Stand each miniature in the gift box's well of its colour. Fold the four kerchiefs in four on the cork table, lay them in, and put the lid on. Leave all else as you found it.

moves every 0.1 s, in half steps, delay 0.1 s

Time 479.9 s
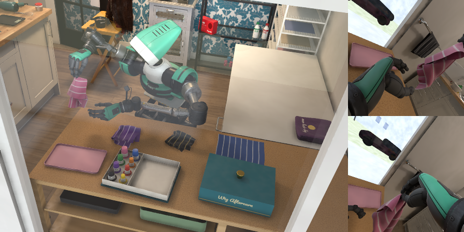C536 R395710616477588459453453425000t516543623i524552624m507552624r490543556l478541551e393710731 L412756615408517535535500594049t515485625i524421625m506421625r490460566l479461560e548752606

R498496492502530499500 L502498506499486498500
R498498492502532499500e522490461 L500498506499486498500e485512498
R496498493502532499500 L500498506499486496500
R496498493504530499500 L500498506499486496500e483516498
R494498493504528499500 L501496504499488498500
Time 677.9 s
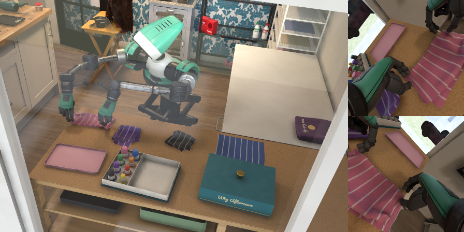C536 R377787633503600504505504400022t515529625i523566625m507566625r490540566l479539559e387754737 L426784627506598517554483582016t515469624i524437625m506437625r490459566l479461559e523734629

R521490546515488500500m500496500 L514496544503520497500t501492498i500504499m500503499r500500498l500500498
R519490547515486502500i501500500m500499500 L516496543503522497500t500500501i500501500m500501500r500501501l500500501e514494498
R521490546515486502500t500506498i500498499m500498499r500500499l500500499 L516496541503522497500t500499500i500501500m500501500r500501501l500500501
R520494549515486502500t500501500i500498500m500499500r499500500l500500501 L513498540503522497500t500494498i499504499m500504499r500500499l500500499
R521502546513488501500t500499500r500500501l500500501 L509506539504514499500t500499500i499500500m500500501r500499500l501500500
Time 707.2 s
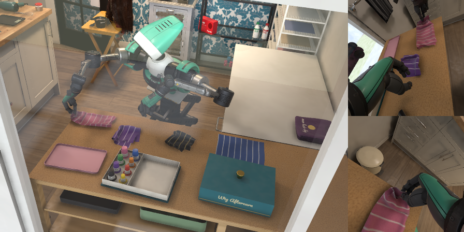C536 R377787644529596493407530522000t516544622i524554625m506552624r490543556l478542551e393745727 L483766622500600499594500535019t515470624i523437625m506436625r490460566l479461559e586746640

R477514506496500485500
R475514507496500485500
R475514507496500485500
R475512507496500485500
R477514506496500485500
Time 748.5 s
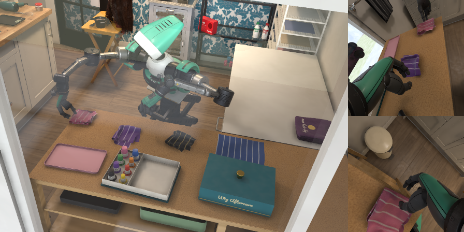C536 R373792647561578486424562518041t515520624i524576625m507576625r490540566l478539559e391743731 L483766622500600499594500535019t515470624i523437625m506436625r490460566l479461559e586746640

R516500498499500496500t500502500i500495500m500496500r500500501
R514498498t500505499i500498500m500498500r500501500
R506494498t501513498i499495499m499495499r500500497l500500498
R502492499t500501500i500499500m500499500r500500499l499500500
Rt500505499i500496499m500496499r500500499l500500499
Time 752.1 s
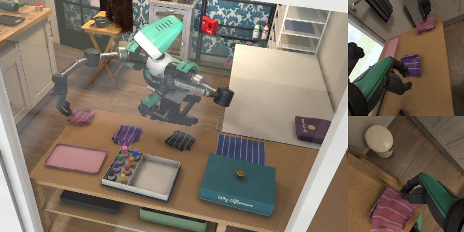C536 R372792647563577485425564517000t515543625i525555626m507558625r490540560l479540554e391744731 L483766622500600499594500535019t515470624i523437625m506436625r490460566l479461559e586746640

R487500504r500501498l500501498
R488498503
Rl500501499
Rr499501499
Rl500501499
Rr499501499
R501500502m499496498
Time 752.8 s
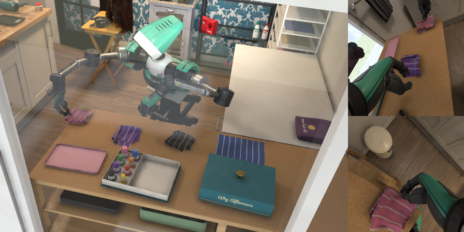C536 R369792648563577485425564517000t514543625i525555626m507558625r490541557l478542551e391744730 L483766622500600499594500535019t515470624i523437625m506436625r490460566l479461559e586746640

R501502502t501503498i499501499m500503499r500500501l500499501
R500504500t501483501i500515501m500515501r500499506l501499503
R500506500t501473500i500522500m500522500l501497506
R502508499t500472500i500523499m500519500l501498507
R502510501499500498500t500481499i499514499r500500502
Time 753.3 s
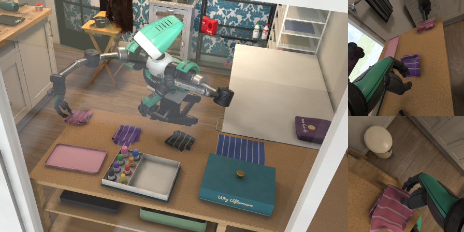C536 R369793648563577485425564517034t515525625i524572626m506576625r490541562l479539555e391744730 L483766622500600499594500535019t515470624i523437625m506436625r490460566l479461559e586746640

R504512501499500496500m500504500r500500502
R508512498498500494500r500500502
R512512497i500501500r500500502l500500501
R517508495499500496500r500500502e499498502
R522506496499500496500
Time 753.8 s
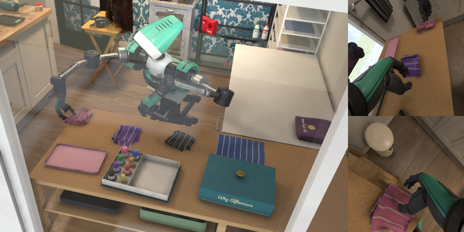C536 R371796647565575484427567517056t515511625i524582626m506582625r490541565l479539559e391746730 L483766622500600499594500535019t515470624i523437625m506436625r490460566l479461559e586746640

R526500495499500496500
R528498494
R528496494
R524496496
R516490498501500502500
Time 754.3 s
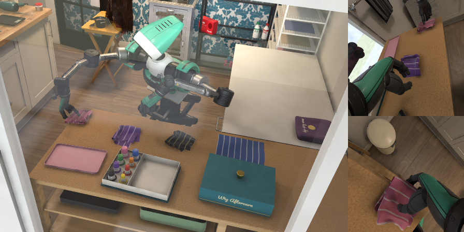C536 R377796646566573484429568517056t515511624i524582626m506582625r490541566l478539560e390746732 L483766622500600499594500535019t515470624i523437625m506436625r490460566l479461559e586746640

R510482497501500504500
R506476498501500504500
R504474499501500504500
R502476501502500506500
R502476499
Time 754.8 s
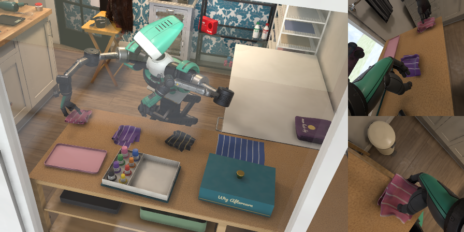C536 R379792645564575484427566517056t515511625i524582625m506582625r490541566l478539560e390744732 L483766622500600499594500535019t515470624i523437625m506436625r490460566l479461559e586746640

R502480499
R502482499
R502488501
hold
R500498500
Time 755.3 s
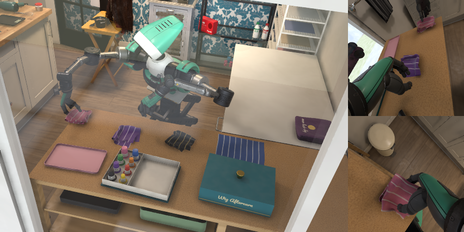C536 R380788645563576485426565518056t515511625i524582625m506582625r490541566l478539560e391742731 L483766622500600499594500535019t515470624i523437625m506436625r490460566l479461559e586746640

hold
hold
hold
R501500502501500504500t500505500i500495500m500495500
R498502501
R498502501502500506500t500505500i500495500m500495500
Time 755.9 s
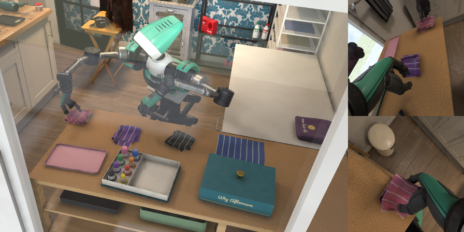C536 R380788645562577485425564518054t515512625i524581626m506581625r490541566l478539560e391741731 L483766622500600499594500535019t515470624i523437625m506436625r490460566l479461559e586746640

R496502501502500506500t500504500i500495500m500495500
R498502501t500504500i500495500m500495500
R499502502501500504500t500504500i500495500m500495500
R499504502502500506500t500504500i500495500m500495500
R496502501502500506500t499504500i500494500m500495500
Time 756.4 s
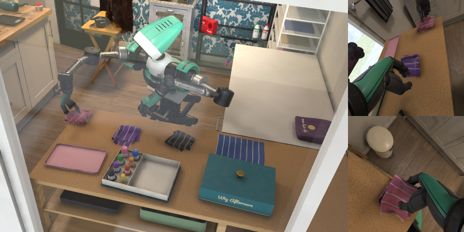C536 R379789645559579486423561518038t516519625i524573626m506573625r490541566l478539560e391741731 L483766622500600499594500535019t515470624i523437625m506436625r490460566l479461559e586746640

R496502501502500506500t499505500i500494500m500495500
Rt500505500i500494500m500495500
R498500501501500504500t500505500i500494500m500495500
R496500501499500504500t500505500i500494500m500495500
R496502501500500506500t500505500i500494500m500495500
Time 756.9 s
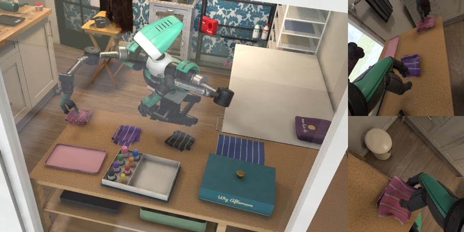C536 R378789646556582487420557519023t515526625i524564626m506565625r490541566l478539560e391741731 L483766622500600499594500535019t515470624i523437625m506436625r490460566l479461559e586746640

R497502503502500506500t500505500i500494500m500495500
R499500502502500506500t500505500i500494500m500495500
R498500501502500506500t500505500i500494500m500495500e502492501
Rt500506500i500493500m500495500e502492501
R498500501501500504500t500506500i500493499m500495500
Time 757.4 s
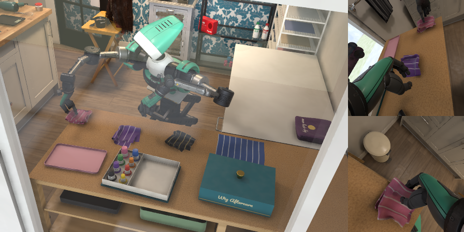C536 R377790646552585487418553519007t515533625i524555626m506557625r490541566l478539560e391740732 L483766622500600499594500535019t515470624i523437625m506436625r490460566l479461559e586746640

R496502501501500504500t500506500i500494499m500495500
R496502501502500506500t500507500m500495500
Rt500509499m500494499
Rt501509497i498497499m500496498
Rt502517494i497492497m499493496r500500498l500501498
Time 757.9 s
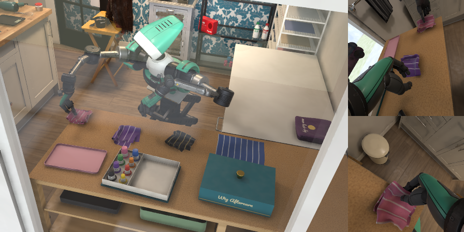C536 R376790646549587488416550520000t514537626i525550626m507552627r490541566l478539560e391739731 L483766622500600499594500535019t515470624i523437625m506436625r490460566l479461559e586746640

Rt502524490i496488495m498489494r500500497l501500497
Rt503526490i496488495m498489494l501501497
Rr500500497l501501497
Rr500500497
Rl500500498
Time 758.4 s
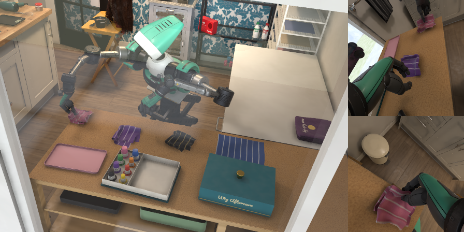C536 R376790646549587488416550520000t513539625i525549625m504551626r490541562l479540556e391739731 L483766622500600499594500535019t515470624i523437625m506436625r490460566l479461559e586746640

Rr500501497l500500498
Rl500500498
R502490501501498504500r500501497l500501498
R504480501503498510500l500501498
R508468498502496514500r500501498l500501498
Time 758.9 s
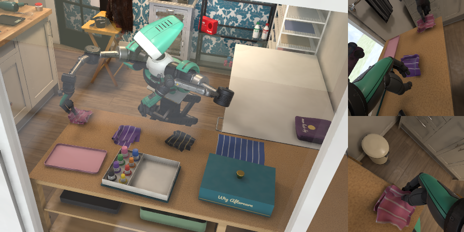C536 R376790646548587489415549520000t513539625i525549625m504551626r490541558l478540553e391739731 L483766622500600499594500535019t515470624i523437625m506436625r490460566l479461559e586746640

R510462497503496518500
R512460499505496517500r500501499
R514460498505496517500
R514460498503494518500
R514460498503492518500
